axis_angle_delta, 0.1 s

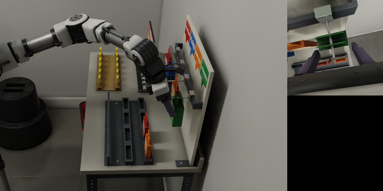R 883 -183 249, 44 -1 -90, 0 -100 1, 80. Base. Camera 677 -1064 971, 10 79 -61, 99 -8 6

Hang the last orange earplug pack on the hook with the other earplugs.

position: -2.9 0.0 -0.1; rotation: 0.45 -0.89 0.07 0.7
base: 0.0 0.0 0.0
